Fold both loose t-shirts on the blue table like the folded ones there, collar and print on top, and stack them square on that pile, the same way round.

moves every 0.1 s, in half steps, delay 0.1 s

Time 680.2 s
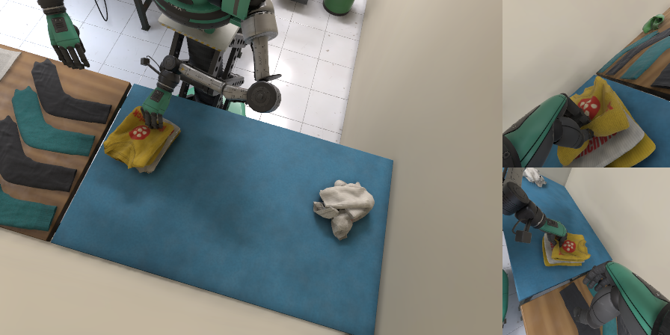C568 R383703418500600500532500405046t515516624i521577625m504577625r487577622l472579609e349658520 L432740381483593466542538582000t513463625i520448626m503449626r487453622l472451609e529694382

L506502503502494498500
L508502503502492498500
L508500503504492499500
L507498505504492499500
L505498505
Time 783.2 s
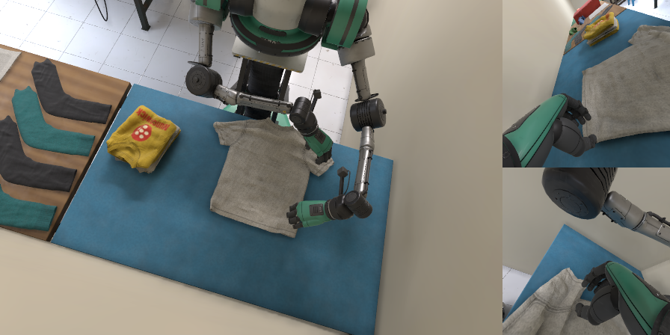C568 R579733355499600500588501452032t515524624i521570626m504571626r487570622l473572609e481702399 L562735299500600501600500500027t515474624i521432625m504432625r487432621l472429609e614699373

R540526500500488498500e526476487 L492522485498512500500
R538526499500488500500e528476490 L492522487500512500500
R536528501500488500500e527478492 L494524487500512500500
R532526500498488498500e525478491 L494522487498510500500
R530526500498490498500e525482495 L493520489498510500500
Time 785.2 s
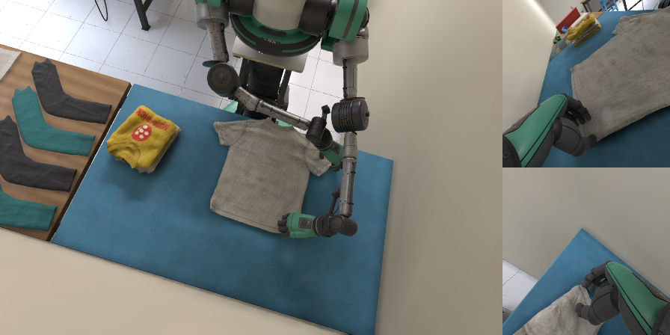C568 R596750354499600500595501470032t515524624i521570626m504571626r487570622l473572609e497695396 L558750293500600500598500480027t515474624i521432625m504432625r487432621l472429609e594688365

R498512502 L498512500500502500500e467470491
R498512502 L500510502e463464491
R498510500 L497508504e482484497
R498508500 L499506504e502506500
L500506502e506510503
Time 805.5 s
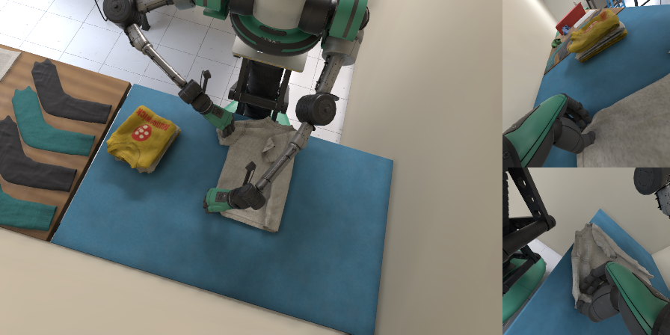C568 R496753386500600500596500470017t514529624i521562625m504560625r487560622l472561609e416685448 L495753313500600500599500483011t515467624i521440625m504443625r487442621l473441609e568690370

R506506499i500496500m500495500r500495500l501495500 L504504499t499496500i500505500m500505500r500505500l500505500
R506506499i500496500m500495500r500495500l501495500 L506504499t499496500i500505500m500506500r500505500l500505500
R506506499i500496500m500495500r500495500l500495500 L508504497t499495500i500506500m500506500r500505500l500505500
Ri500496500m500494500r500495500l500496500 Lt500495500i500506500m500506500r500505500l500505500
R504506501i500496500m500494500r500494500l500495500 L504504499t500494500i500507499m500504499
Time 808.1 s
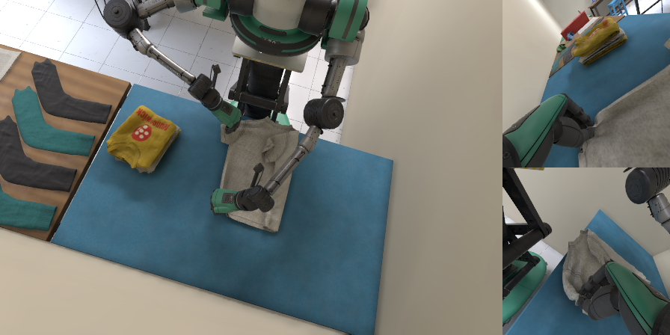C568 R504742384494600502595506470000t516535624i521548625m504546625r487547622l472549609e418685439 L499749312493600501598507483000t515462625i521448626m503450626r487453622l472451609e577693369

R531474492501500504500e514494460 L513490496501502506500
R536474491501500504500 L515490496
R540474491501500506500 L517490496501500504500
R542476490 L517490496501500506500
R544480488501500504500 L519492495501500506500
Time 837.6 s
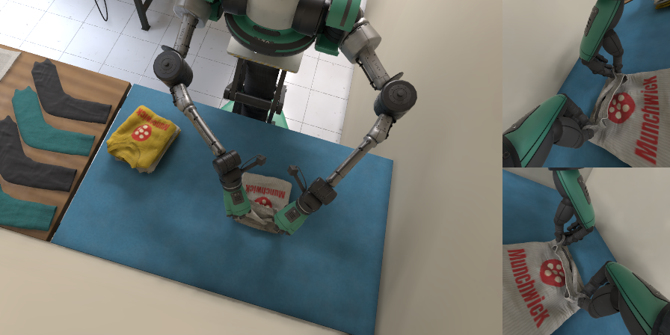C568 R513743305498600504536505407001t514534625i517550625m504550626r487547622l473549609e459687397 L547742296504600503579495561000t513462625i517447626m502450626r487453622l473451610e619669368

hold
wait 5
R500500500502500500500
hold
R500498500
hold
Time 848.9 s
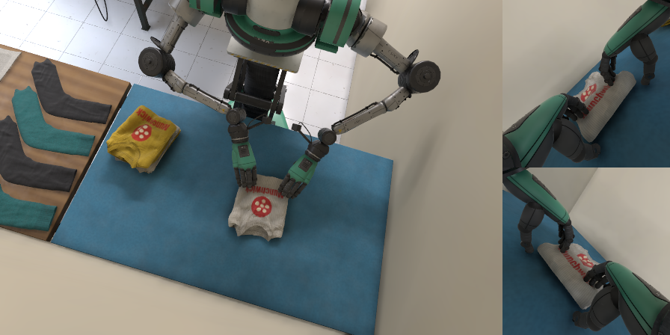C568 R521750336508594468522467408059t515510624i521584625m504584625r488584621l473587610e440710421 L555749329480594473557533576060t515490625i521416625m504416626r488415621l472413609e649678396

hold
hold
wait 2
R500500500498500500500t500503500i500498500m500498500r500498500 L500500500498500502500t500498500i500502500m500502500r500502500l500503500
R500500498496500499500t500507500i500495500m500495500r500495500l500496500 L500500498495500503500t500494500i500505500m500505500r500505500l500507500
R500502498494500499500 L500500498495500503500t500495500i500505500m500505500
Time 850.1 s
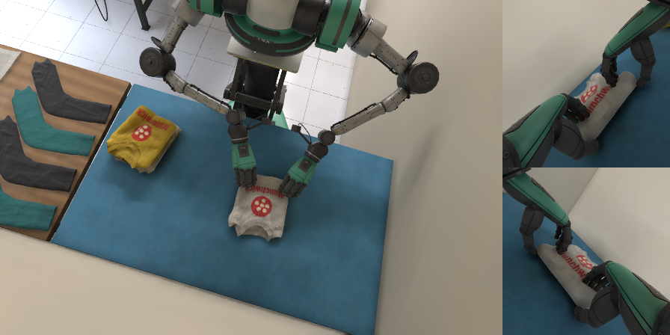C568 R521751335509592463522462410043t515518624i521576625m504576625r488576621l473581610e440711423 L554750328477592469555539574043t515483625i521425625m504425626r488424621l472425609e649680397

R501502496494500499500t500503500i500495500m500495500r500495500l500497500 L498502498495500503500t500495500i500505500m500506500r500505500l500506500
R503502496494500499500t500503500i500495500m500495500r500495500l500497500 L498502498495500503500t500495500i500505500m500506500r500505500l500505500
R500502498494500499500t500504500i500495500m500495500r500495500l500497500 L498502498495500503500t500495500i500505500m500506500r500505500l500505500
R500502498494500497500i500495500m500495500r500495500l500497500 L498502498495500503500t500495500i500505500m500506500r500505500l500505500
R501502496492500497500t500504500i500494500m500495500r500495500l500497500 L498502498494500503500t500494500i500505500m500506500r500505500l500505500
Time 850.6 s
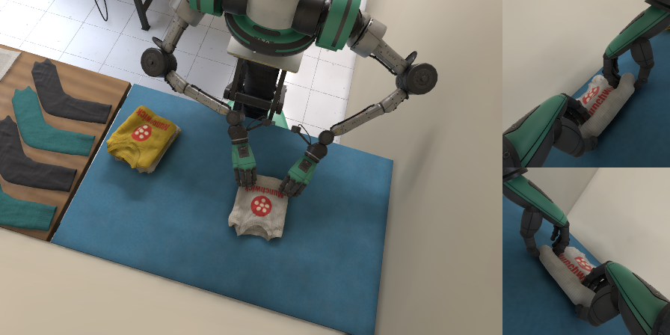C568 R522751334510590458521457412031t515522624i521568626m504568625r488568621l473576610e441713424 L554750327474590465554543572028t515477625i521432625m504434626r488432621l472434609e648681397

R501504496492500499500t500504500i500494500m500495500r500495500l500496500 L496502497494500503500t500494500i500505500m500506500r500505500l500505500
R501504496494500499500t500504500i500494500m500495500r500495500l500496500 L496504497495500503500t500494500i500505500m500506500r500505500l500504500
R501504496494500499500t500503501i500494500m500495500r500495500l500496500 L498504498495500503500t500494499i500505500m500507499r500505500l500505500
R499504496494500499500t500504501i500493500m500494500r500495500l500495500 L498504498495500505500t500493499i500506500m500507499r500505500l501505500
R499506496494502499500t500504500i500493499m500494499r500495500l500495500 L499504496495500505500i500506500m500507499r500505500l501505500
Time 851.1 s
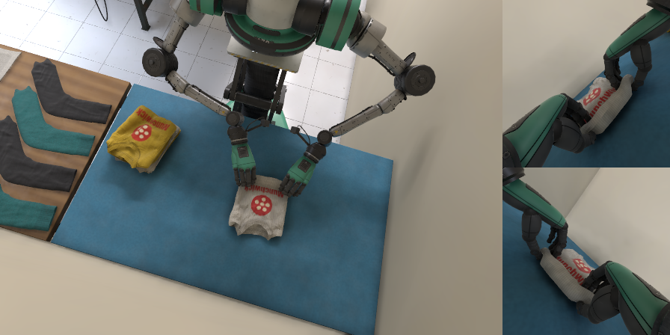C568 R522751333511587452521451415018t515528624i521560626m504561626r488561622l473570610e441715426 L553751327471587461553549570013t516469625i521439626m504442626r488439622l472441609e648683397

R499508494494502497500t500506499i500492499m500494499r500495500l500494500 L499504496495500503500i500507499m500507499r500505500l500505500
R501508494494500497500t500506499i500492499m500494499r500495500l500494500 L499504496496500501500i500508499m500507499r500505500l500504500
Rt500501500m500494500r500495500l500494500 Lt499499500i500508499m501507499r500505500l500505500
Ri499492498m500494499r500494500l500494500 Li500508499m501503499r500505500
Ri499496499m500493499r500494499l500494500 Lt500487497i499509497m501507497r500506500
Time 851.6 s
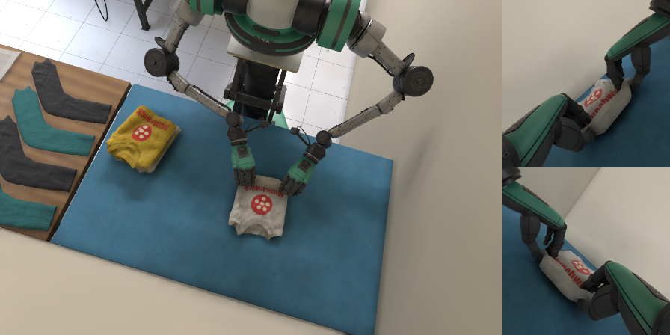C568 R522752332513585448520447418008t516532625i522554627m504555626r488554622l472561610e442717427 L552751326468585458551553568007t516468625i521445627m503448627r488447622l472449609e648685398

Rt499503499i499495498m500497498r500495499l500493500 L500506498500500500500t501475492i499514494m501510495
Rt500514496i499490496m501495497l500491499 Lt503466486i498517492m501513493
Rt502524492i499484494m501492496 Li498517492
Rt503531488i498481492m501490495 Lt502466486
hold
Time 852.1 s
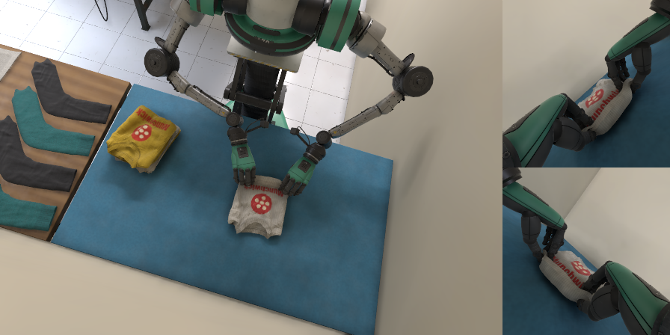C568 R522752332513585448520447418005t516532624i523552626m504553626r487549622l472550609e442717427 L552751326468585457551553568004t517468625i525450626m504448627r488453622l472451609e648685398

Rt502531487m501489495
Ri497482492 Li496517493
hold
Lt502466485
hold
Ri499481491
hold
Li500519492
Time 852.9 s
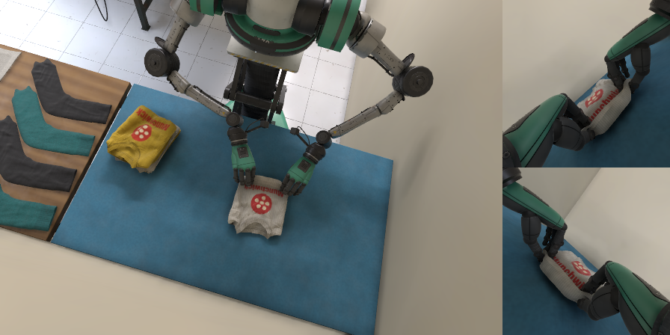C568 R522752332513584448520446418004t515533624i520551626m504552626r487549622l472549609e442717427 L552751326468585457551553567003t515466625i519448626m503448627r488453622l472451609e648685398

hold
R498500498 L502500498
R498490498 L500492498500498500500t503467486
R496482497498500500500e493488493 L501482496498498502500
R496474497 L501474496498500502500
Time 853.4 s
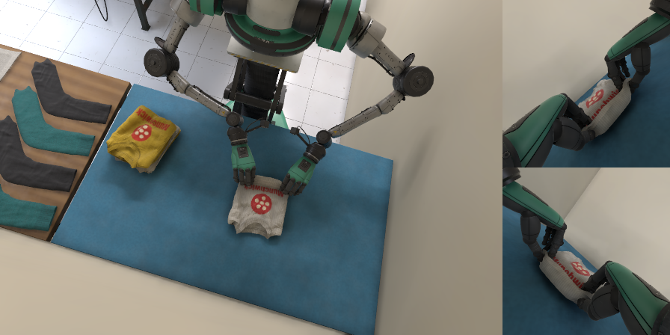C568 R522751332513584448519446418004t515533624i521551626m504552627r487549622l472549609e442716427 L552750326468584457550554568003t516466625i521448626m503448627r488453622l472451609e648684398

R498468498498500500500 L501468496
R498466498498500500500 L501466496498500502500
R498462498496500499500 L501464496496500501500
R498460498496500499500 L501462496495500503500
R498460498496500499500 L499460496
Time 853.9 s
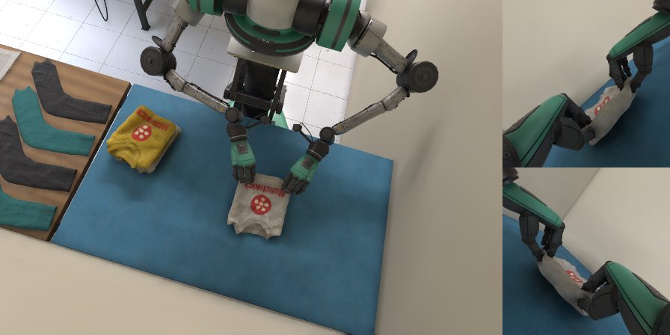C568 R521742331513583446519444419004t515533624i521551626m504552627r487549622l472549609e440713426 L552741324467583455550556566003t516466625i521448626m503448627r488453622l472451609e650681399

R498458498496500499500 L498458498498500502500
R498456498496500499500 L501456496496500501500
R496454497494500499500e491484491 L501454496495500503500
R496456497494500499500e491484491 L501454496495500503500
R498456498494500497500e493486493 L499454496495500503500
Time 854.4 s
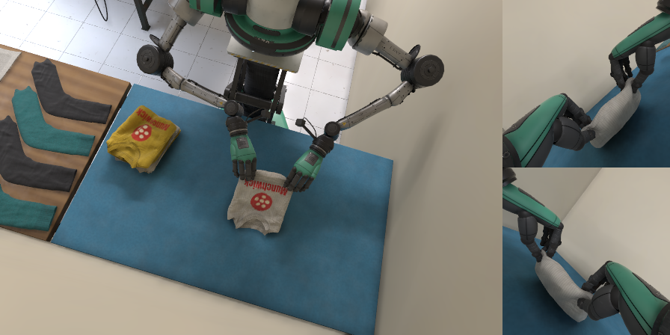C568 R521730330513580442519440422004t515533624i521552626m504552627r487548622l472549609e438710424 L552729323465581452548559565003t516466625i521448626m503448627r488453622l472451609e651677401

R499454496494500497500 L499454496493500505500
R499454496492500499500 L501454496493500505500
R497454495492500499500 L501456496493500505500
R499454496492500499500 L499454496493500505500
R498454498492500499500 L499454496494500503500
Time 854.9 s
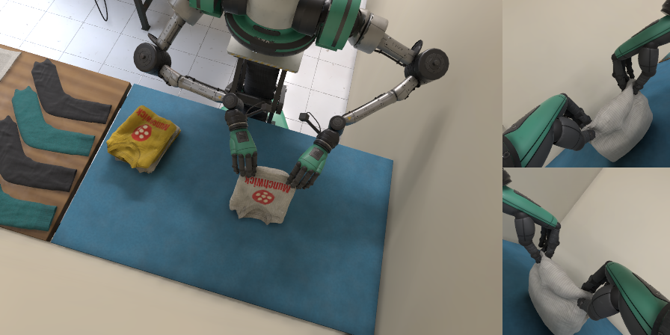C568 R520718328515576437518435426004t515534624i521552626m504553627r487548622l472549609e437707422 L552717322461576448545565561003t516466625i521447626m503448627r488453622l472451609e653673403

R498456498492500497500 L500456498495500503500
R498456500492500497500e493486491 L500456498493502505500
R498456500494500499500e493484491 L500456498493502505500
R498458502494502499500e497488494 L498458502495500503500
R497458506494502499500 L497458506495500503500
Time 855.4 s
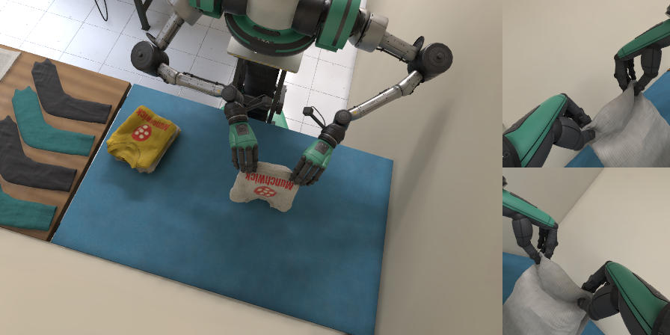C568 R520706327516572432517431430004t515534624i521552626m504553627r487548622l472549609e436704420 L552705321458572444543570557003t516466625i521447626m503448627r488453622l472451609e654670405

R496462512496502499500 L497462508495502503500
R494464513496502499500 L495462509
R492466515496502499500 L492464511497502504500
R492468515496502499500 L492468513495502503500
R492470515496502499500 L492470515
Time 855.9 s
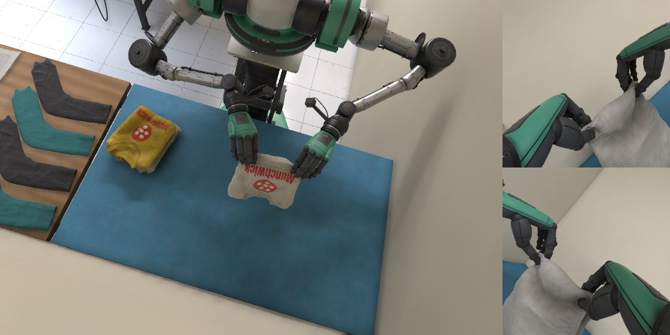C568 R519696330515569429515428432004t515534624i521552626m504553627r487548622l472549609e434702420 L550695323456569443542573555003t516465625i521447626m503448627r488453622l472451609e655668406

R494472515 L492470513498502502500
R494474515496500499500 L492474511498502502500
R494478513 L494478511498502502500
R495486509498502500500e492490501 L497484508498502502500
Re496492497 L497492504
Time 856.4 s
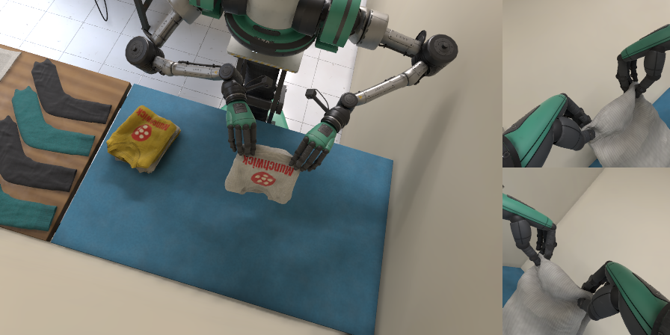C568 R517689334515567427514426434004t515534624i521552626m504553627r487548622l472549609e432701421 L548688327454567442542574552003t516465625i521447626m503448627r488453622l472451609e655666408

hold
hold
hold
hold
hold
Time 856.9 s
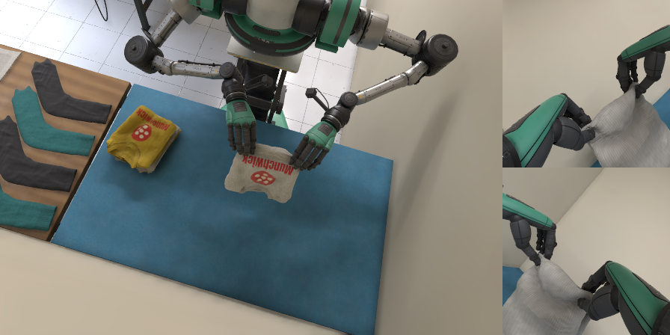C568 R517689334514567427513426435004t515534624i521552626m504553627r487548622l472549609e432700420 L548688327453567442542575552003t516465625i521447626m503448627r488453622l472451609e656666408

hold
hold
hold
hold
hold
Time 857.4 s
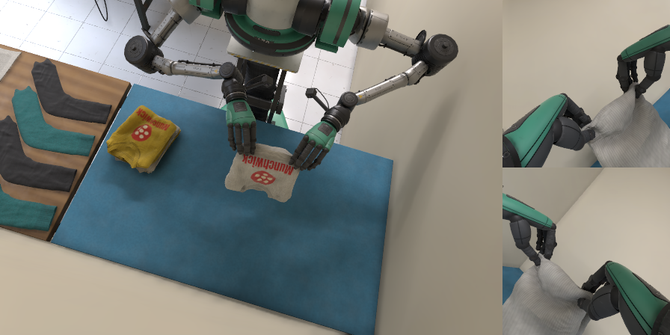C568 R517689334514567427513426435004t515534624i521552626m504553627r487548622l472549609e432700420 L548688327453567442542575552003t516465625i521447626m503448627r488453622l472451609e656666408

hold
hold
hold
hold
R495494503502500500500 L495494503500500498500
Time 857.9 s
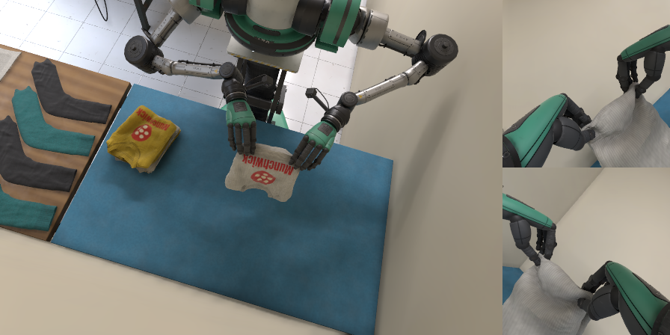C568 R517689334514567427513426435004t515534624i521552626m504553627r487548622l472549609e432700420 L548688327453567442542575552003t516465625i521447626m503448627r488453622l472451609e656666408

R491490507 L491490505502500498500
R487486508504500501500 L487486506504500499500
R487486508506500501500 L485486506505500497500
R485486508506500501500 L483484506503500496500
R483484508506500501500 L483482508503502496500
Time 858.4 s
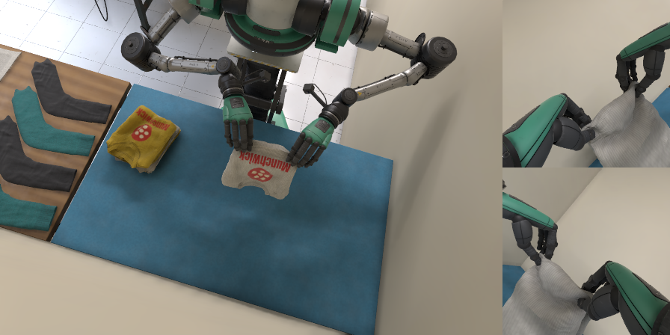C568 R514686336514569429513428432004t515534624i521552626m504553627r487548622l472549609e430697421 L545685328455569444543572554003t516465625i521447626m503448627r488453622l472451609e655667406

R481482509506502501500 L481482509505502497500
R478482511506502503500 L478482511506500497500
R478484511506500503500 L476484511507500495500
R476484513508500501500 L474484511505502495500e484500471
R474486513508502501500 L474486511505502495500
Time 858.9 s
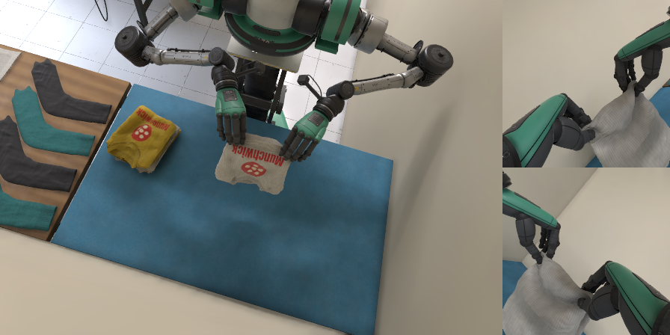C568 R508682338512574433514432428003t515534624i521552626m504553627r487548622l472549609e426693422 L540681331457574448547567557003t516466625i521447626m503448627r488453622l472451609e652669401

R476486513508500501500 L474486513505502495500
R474488513508500501500 L474488513507500495500
R474488513508500503500 L472486512505500497500
R472488512506502503500 L472488512505500497500
R472490512506502501500 L472490512505500497500
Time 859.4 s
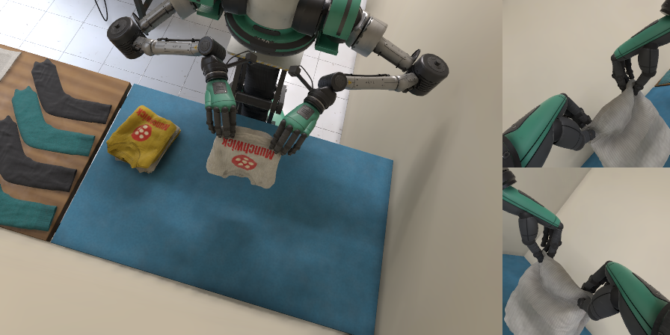C568 R501679342511578439514438423003t515534624i521552626m504553627r487548622l472549609e422688426 L532678334460578452550563560003t516466625i521447626m503448627r488453622l472451609e647670392

R474490513506500501500 L472490512505500497500
R474492513508500501500e481478520 L474490511505500497500
R474492513506500501500 L475492509505502497500
R476494511506500501500 L477494509505502497500
R479494509506500501500 L478496511505500497500
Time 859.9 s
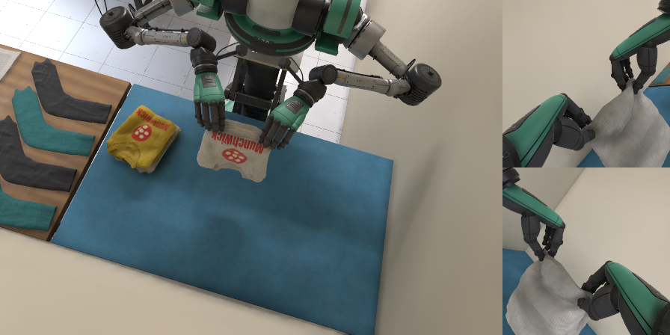C568 R494677345510582443514442420003t515534624i521552626m504552627r487548622l472549609e417684432 L525676337463581456553558562003t516466625i521447626m503448627r488453622l472451609e640671384

R481494509 L481496509505500497500
R483496508504500503500 L483496508
R485498506 L485496506502500498500
L492498503
hold
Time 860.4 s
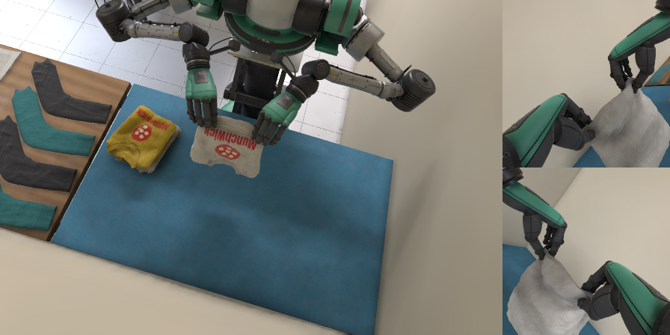C568 R489676347509584446514445418003t515534624i521552626m504552627r487548622l472549609e414681436 L520675339465584458554555564003t516466625i521447626m503448627r488453622l472451609e634671378

R500500502
hold
hold
hold
hold
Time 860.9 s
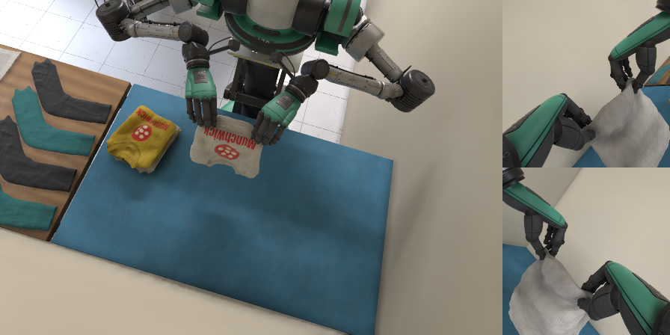C568 R489676348509584446515445418003t515534624i521552626m504552627r487548622l472549609e414681436 L520675339465584458554555564003t516466625i521447626m503448627r488453622l472451609e634671378

hold
R500498500
hold
hold
hold
hold
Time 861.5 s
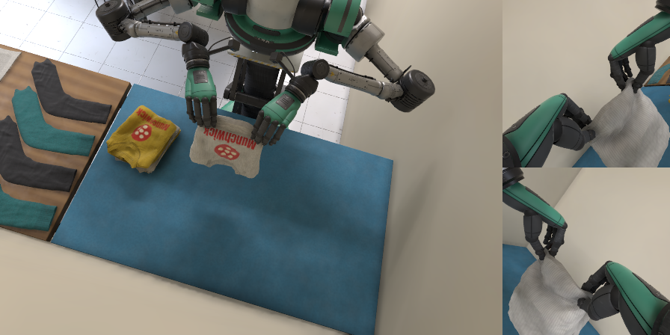C568 R489676347509584446514445418003t515534624i521552626m504552627r487548622l472549609e414681436 L520675339465584458554555564003t516466625i521447626m503448627r488453622l472451609e634671378

hold
hold
hold
hold
B500495498
B499486493
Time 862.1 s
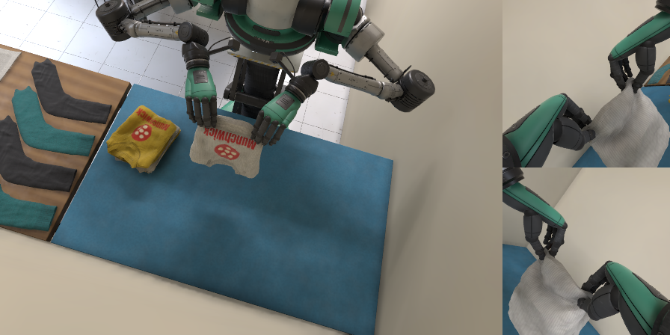C568 R489676348509584446514445418003t515534624i521552626m504552627r487548622l472549609e414681436 L520675339464584458554555564003t516466625i521447626m503448627r488453622l472451609e634671378

B498475488
B497465483
L489498507 B497456479
B497450475
B496447474
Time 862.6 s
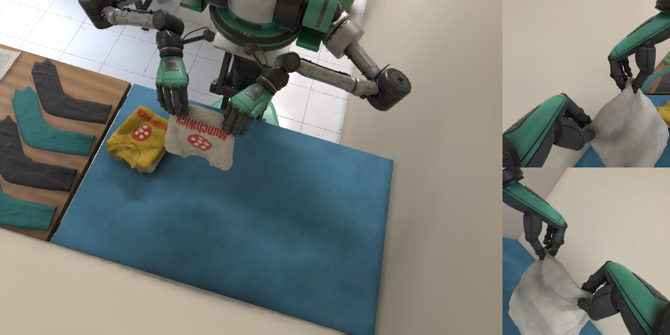C568 R467676357506584446510445417003t515534624i521552626m504552627r487548622l472549609e399681448 L497675346462584460558555561003t516466625i521447626m503448627r488453622l472451609e616671378

B495446473
B495446473
B496449474
B497454477
B497461481
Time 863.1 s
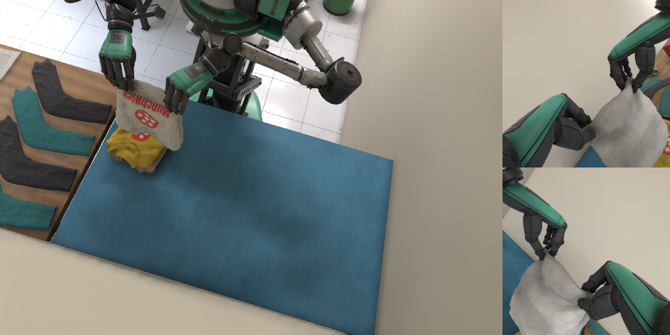C568 R430676375501584445501445416003t515534624i521552626m504552627r487548622l472549609e372681472 L459675362459584464564555554003t516466625i521447626m503448627r488453622l472451609e581671381

L506500497500500500500 B498469485
B499480490
B500491495
hold
hold
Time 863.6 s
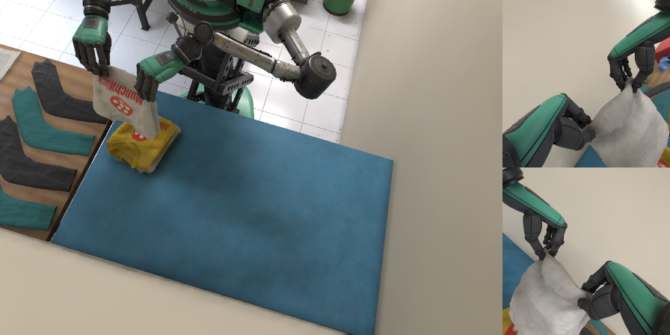C568 R415676383498584445498445416003t515534624i521552626m504552627r487548622l472549609e359681485 L444675369457584466566555552003t516466625i521447626m503448627r488453622l472451609e563671384

hold
hold
hold
hold
hold
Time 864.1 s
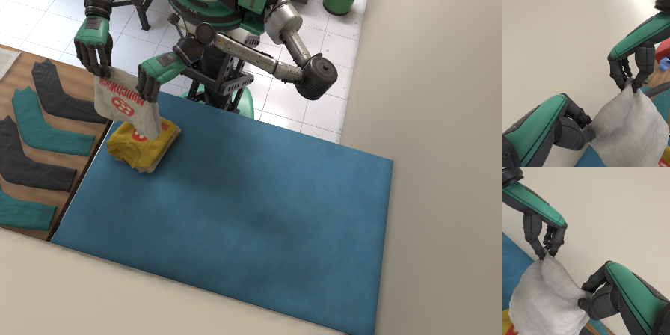C568 R415676383498584445498445416003t515534624i521552626m504552627r487548622l472549609e359681485 L444675369457584466566555552003t516466625i521447626m503448627r488453622l472451609e563671384

hold
hold
hold
R497500494 L497500494
R494500485498500500500 L494500485500500502500
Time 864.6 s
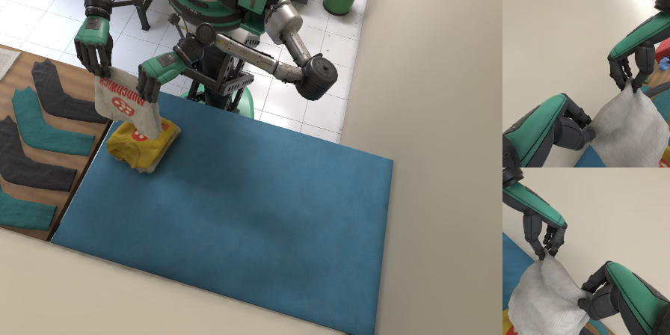C568 R416676383498584445498445416003t515534624i521552626m504552627r487548622l472549609e359681485 L444675369457584466566555552003t516466625i521447626m503448627r488453622l472451609e564671384

R493500481 L493500481
R491500481498500500500 L493500479498500502500
R491500479496500499500 L493500479498500502500
R491502479 L491500479498500502500
R489502476498500500500 L489502476497500504500
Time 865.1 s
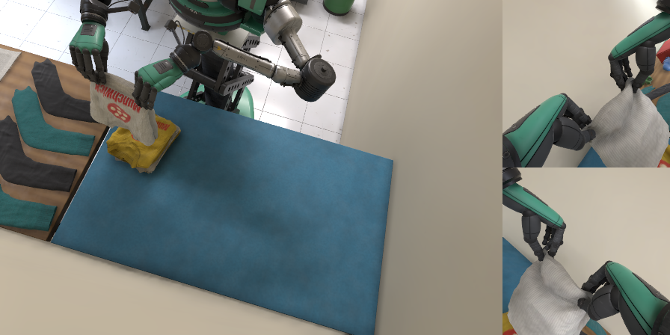C568 R413676377498582443498443418003t515534624i521552626m504552627r487548622l472549609e360683482 L442675362456583465565556551003t516466625i521447626m503448627r488453622l472451609e562672383

R489502474496500501500 L489502474497500504500
R489504474 L490502472
R489504474496500499500 L492504473497500504500
R487504474496500499500 L489504474
R487504474496500499500 L489504474497500504500
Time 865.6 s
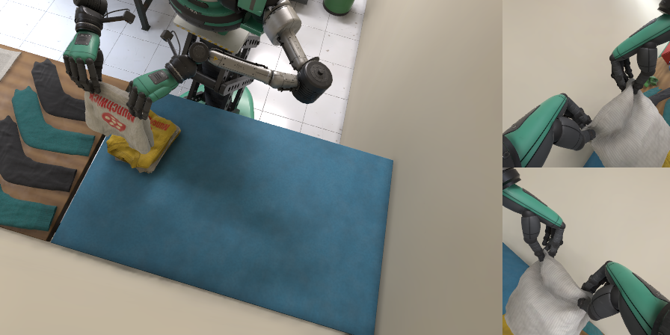C568 R410678370498581441498441419003t515534624i521552626m504552627r487548622l472549609e361684480 L439677356454581464563559550003t516466625i521447626m503448627r488453622l472451609e561674383

R487504476496502499500 L489504474497500504500
R489506476494502499500 L489506474497500504500
R487508474 L489508474
R487510474496500499500 L487508474498500502500
R487510474 L488510472e490504497
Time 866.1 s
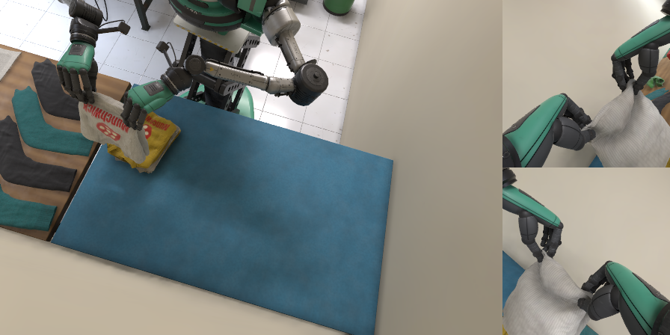C568 R407679363498579438497438421003t515534624i521552626m504553627r487548622l472549609e363686478 L436678349452579462562561549003t516466625i521447626m503448627r488453622l472451609e558676382

R486514474498500500500 L488514472498500502500e490502497
R486516474 L487516474497500504500
R487518474498500502500 L487518476
R489518478496500501500 L489520478
R490520484 L492522483498500502500
